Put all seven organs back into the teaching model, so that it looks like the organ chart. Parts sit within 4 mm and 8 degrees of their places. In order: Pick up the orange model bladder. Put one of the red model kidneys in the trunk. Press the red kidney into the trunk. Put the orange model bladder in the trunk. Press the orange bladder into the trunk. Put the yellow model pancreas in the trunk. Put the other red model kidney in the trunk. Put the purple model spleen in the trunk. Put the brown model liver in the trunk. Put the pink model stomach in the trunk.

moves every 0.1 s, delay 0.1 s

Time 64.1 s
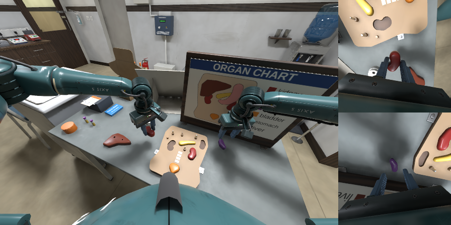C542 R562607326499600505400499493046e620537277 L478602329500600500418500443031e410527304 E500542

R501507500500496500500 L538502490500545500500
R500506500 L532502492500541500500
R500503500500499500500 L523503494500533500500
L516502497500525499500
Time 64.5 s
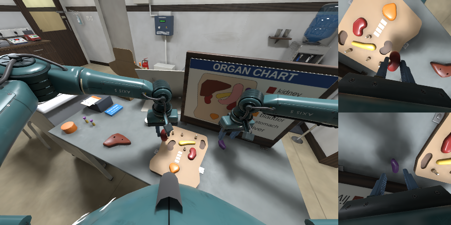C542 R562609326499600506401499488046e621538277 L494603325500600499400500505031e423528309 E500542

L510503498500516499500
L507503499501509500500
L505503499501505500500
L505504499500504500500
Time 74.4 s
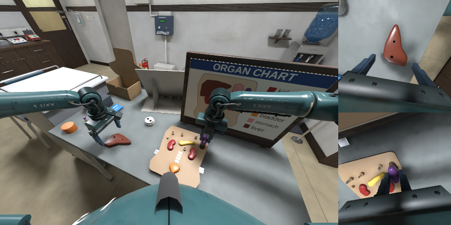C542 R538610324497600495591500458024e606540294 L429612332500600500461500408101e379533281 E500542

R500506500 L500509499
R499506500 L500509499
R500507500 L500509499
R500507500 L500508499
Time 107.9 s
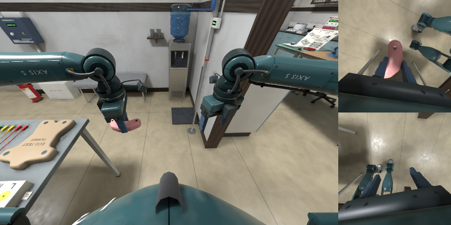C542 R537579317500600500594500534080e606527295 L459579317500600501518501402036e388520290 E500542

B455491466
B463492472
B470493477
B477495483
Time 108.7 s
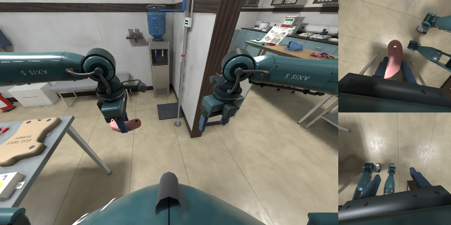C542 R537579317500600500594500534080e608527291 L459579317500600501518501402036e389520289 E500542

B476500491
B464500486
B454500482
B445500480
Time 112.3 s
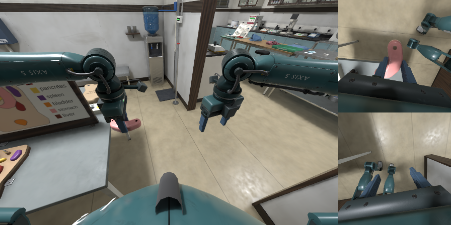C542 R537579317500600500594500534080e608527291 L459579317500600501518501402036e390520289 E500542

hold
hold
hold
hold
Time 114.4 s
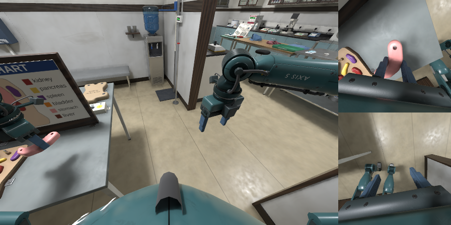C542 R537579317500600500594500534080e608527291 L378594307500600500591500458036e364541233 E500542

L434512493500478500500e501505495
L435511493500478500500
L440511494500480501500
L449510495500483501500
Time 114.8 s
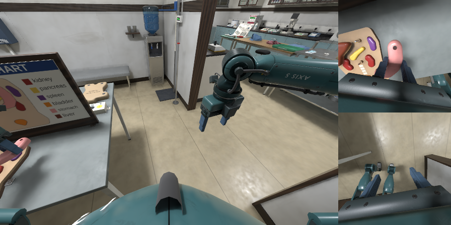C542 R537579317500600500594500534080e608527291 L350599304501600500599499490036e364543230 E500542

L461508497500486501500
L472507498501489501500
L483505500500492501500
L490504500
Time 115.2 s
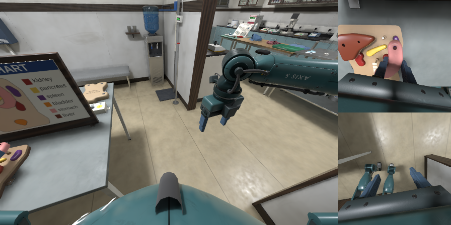C542 R537579317500600500594500534080e608527291 L332603301500600500599500511036e364542234 E500542

L495504501500498500500
L496505500
L496505500
L497506500500499500500
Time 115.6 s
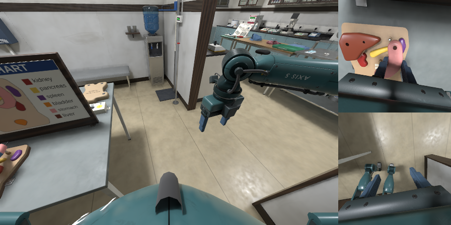C542 R537579317500600500594500534080e608527291 L329606301500600500599500516036e364542235 E500542

L499506500
L500506500500499501500
hold
L500501500
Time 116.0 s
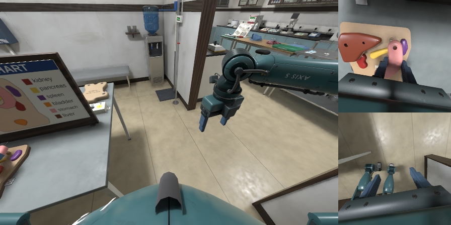C542 R537579317500600500594500534080e608527291 L328608301500600500599500517036e364542236 E500542

hold
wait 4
L499500501
L497500502
L495500502
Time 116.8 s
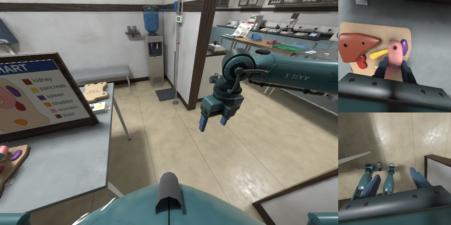C542 R537579317500600500594500534080e608527291 L328609302500600500599500517036e364542236 E500542

L494500502500501500500
L494500502
L495500502
L496500501
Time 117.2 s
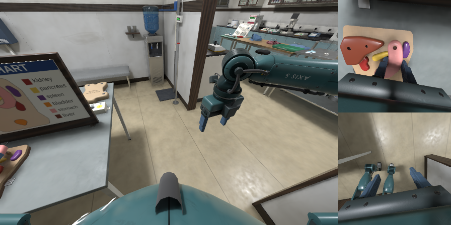C542 R537579317500600500594500534080e608527291 L326609302500600500599500516036e364541239 E500542

hold
L500502500
L500504500
L500505500
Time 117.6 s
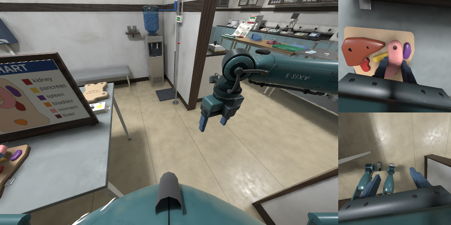C542 R537579317500600500594500534080e608527291 L325609303500600500599500516036e364541240 E500542

L500506500
L500506500
L500506500
L501505500
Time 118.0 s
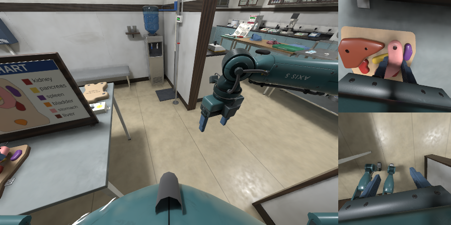C542 R537579317500600500594500534080e608527291 L325612303500600500599500516036e364541240 E500542

L501505500
L500505500
L500503500
hold
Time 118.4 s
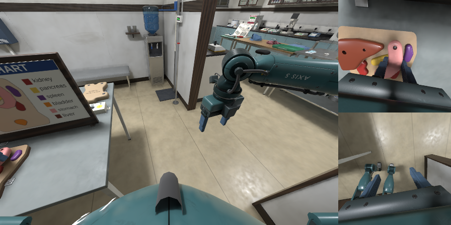C542 R537579317500600500594500534080e608527291 L325614303500600500599500516036e364541241 E500542

hold
L500501500500500500510
L500501500500500500509
hold
hold
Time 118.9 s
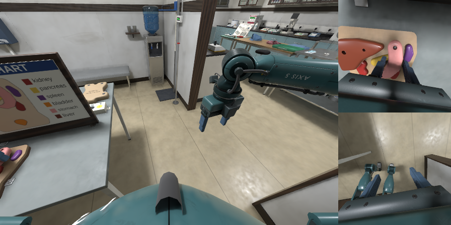C542 R537579317500600500594500534080e608527291 L325614303499600500599501516045e364541241 E500542

L500497500
L500491500
L501486500
L501484500501500499500
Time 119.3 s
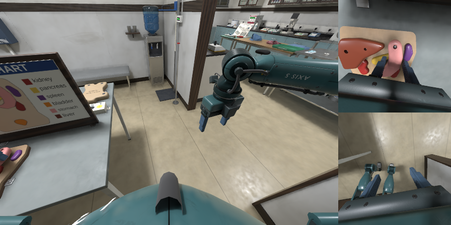C542 R537579317500600500594500534080e608527291 L325612303499600500599501516045e364541241 E500542

L500484500
L500484500
L502485500
L505485501
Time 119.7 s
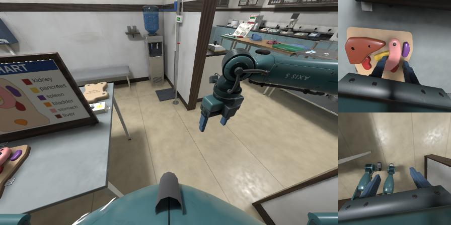C542 R537579317500600500594500534080e608527291 L325605303500600500599500516045e364541239 E500542

L511486502500503500535
L517488503500508500500
L529491505500512500500
L542493507500516500500
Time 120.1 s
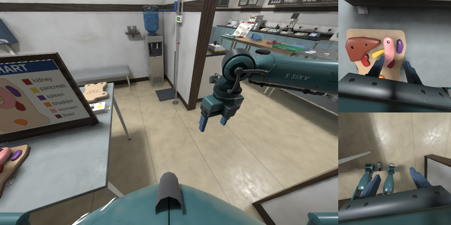C542 R537579317500600500594500534080e608527291 L331599304500600501600500509059e364541236 E500542

L553495509499520500500
L561496511499523500500
L566496512500525499500
L568496511500525499500
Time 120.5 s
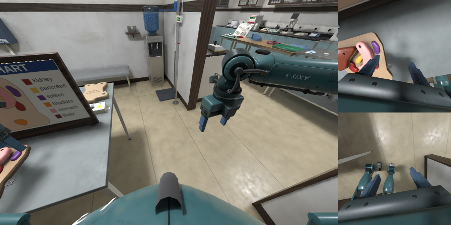C542 R537579317500600500594500534080e608527291 L354597308499600500598501479080e364541233 E500542

L570496512500525499500
L570496512500526499500
L570496512499526499500
Re499500500 L568496512499525499500e504488534
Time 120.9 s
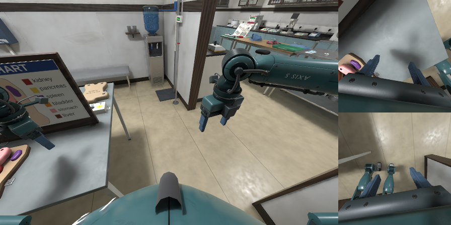C542 R537579317500600500594500534080e608527291 L383595312500600500583500445080e364540238 E500542

L569496512500525499500e507483539
L568494512501525500500e510481542
L569496511500525500500
L567496512500525499500
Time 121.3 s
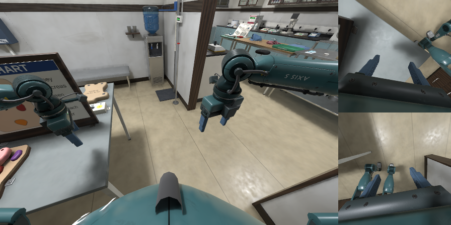C542 R537579317500600500594500534080e608527291 L411594317499600500558500418080e366534254 E500542

L563496511500523499500
L554496509500520499500
L543497507500516499500e522489533
L530498506500511499500
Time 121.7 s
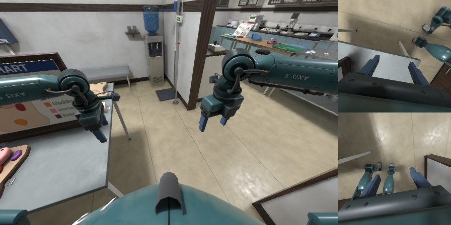C542 R537579317500600500594500534080e608527291 L436592321500600500529500404080e376529274 E500542

L517498504500507500500
L508500501
L502500500
hold
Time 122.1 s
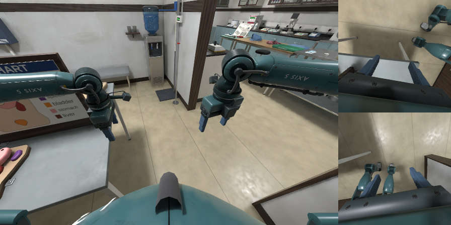C542 R537580317500600500594500534080e608527291 L443592322500600499521500402080e381527281 E500542

hold
hold
hold
hold
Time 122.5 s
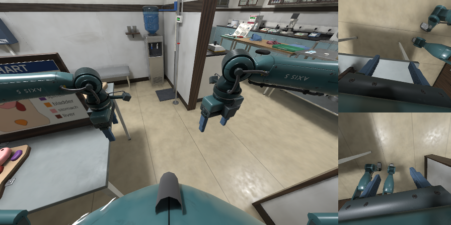C542 R537579317500600500594500534080e608527291 L443592322500600500521500402080e381527281 E500542

hold
hold
hold
hold
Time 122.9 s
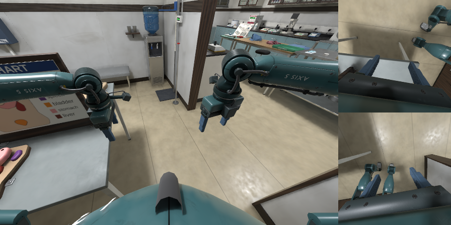C542 R537579317500600500594500534080e608527291 L443592322500600500521500402080e381527281 E500542

done
